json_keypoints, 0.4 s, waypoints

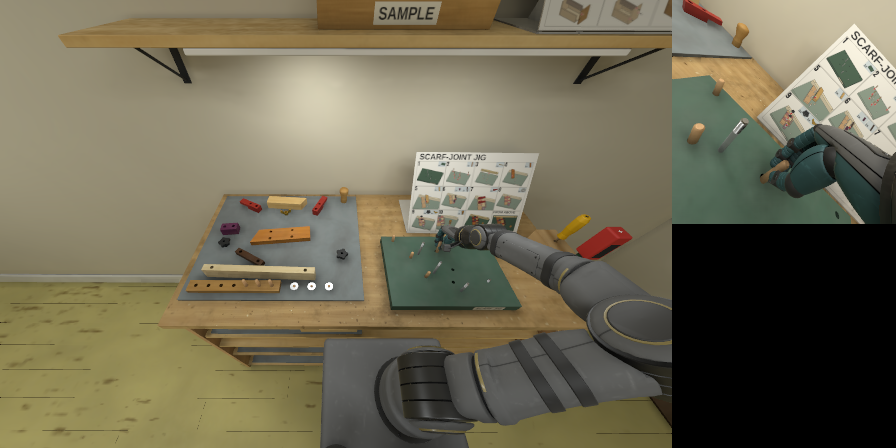R 464 -194 926, 2 4 -100, 100 0 2, 2, tips 13 32 104, 20 47 106, 5 46 104. Base. Head 0 49. Camera 17 158 1543, 66 0 -75, 0 -100 0
{"arm": {"points": [462.5, -199.6, 1045.6, 453.2, -194.3, 925.5, 475.5, -194.3, 925.9], "thumb": [12.7, 31.5, 103.6], "index": [20.3, 46.6, 105.7], "middle": [5.5, 46.3, 104.3]}, "base": [0.0, 0.0, 0.000], "head": [0.000, 0.849]}

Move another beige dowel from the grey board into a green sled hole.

{"arm": {"points": [466.2, -199.2, 1070.7, 445.6, -194.4, 951.1, 483.3, -194.3, 950.6], "thumb": [12.7, 24.2, 104.6], "index": [20.3, 54.1, 105.6], "middle": [5.5, 54.1, 105.4]}, "base": [0.0, 0.1, 0.000]}
